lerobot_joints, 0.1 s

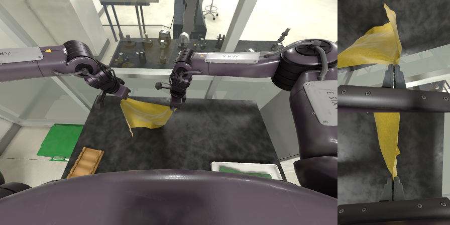R joints 93 18 -109 87 -64 5 72, 502 -19 1064, 2 14 -99, 100 -5 1, 2. L joints 114 52 -124 114 -57 -8 -57, 519 216 1138, 36 -7 -93, 42 90 9, 2. Torso joints 924. Base. Head 0 58. Camera 126 1 1620, 53 0 -85, 0 -100 0
{"right_j1.pos": 92.8, "right_j2.pos": 18.3, "right_j3.pos": -108.9, "right_j4.pos": 86.7, "right_j5.pos": -64.0, "right_j6.pos": 5.5, "right_j7.pos": 71.8, "right_grip.pos": 2, "left_j1.pos": 114.5, "left_j2.pos": 52.4, "left_j3.pos": -124.1, "left_j4.pos": 114.1, "left_j5.pos": -56.9, "left_j6.pos": -8.4, "left_j7.pos": -57.3, "left_grip.pos": 2, "t1.pos": 924.1, "forward.pos": 0.0, "left.pos": 0.0, "turn_left.pos": 0.0, "pan.pos": 0.0, "tilt.pos": 57.9}

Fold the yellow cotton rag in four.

{"right_j1.pos": 96.5, "right_j2.pos": 12.6, "right_j3.pos": -109.2, "right_j4.pos": 82.6, "right_j5.pos": -71.3, "right_j6.pos": 8.5, "right_j7.pos": 72.6, "right_grip.pos": 0, "left_j1.pos": 113.0, "left_j2.pos": 53.0, "left_j3.pos": -124.0, "left_j4.pos": 114.6, "left_j5.pos": -56.7, "left_j6.pos": -12.4, "left_j7.pos": -49.2, "left_grip.pos": 0, "t1.pos": 924.0, "forward.pos": 0.1, "left.pos": 0.0, "turn_left.pos": 0.0, "pan.pos": 0.0, "tilt.pos": 57.9}
